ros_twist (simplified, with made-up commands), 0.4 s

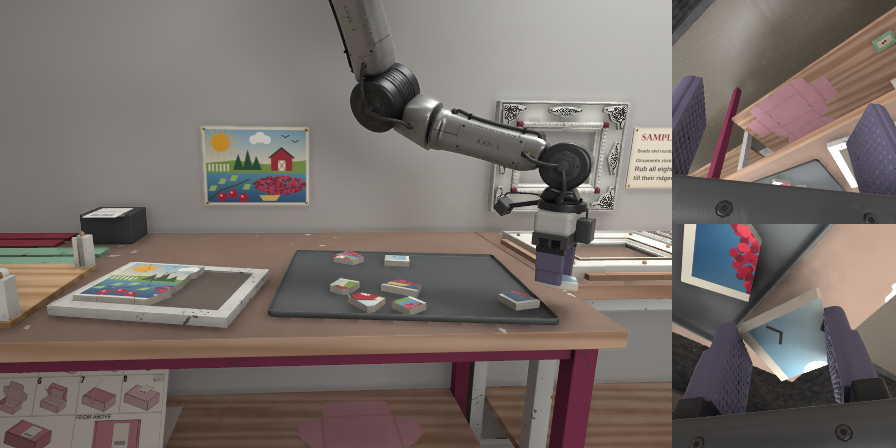R -218 56 62, 0 0 -100, -100 -8 0, 49. L 525 -63 275, 0 0 -100, 0 -100 0, 94. Base. Camera 530 309 292, -68 -70 -21, -71 70 1

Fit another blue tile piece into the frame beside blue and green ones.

right_twist: {linear: {x: 0.141, y: -0.189, z: 0.008}, angular: {x: -0.01, y: 0.00, z: -1.13}}
right_gripper: {position: 0.047}
left_twist: {linear: {x: 0.000, y: 0.000, z: 0.000}, angular: {x: 0.00, y: 0.00, z: 0.00}}
left_gripper: {position: 0.094}
cmd_vel: {linear: {x: 0.000, y: 0.000}, angular: {z: 0.000}}
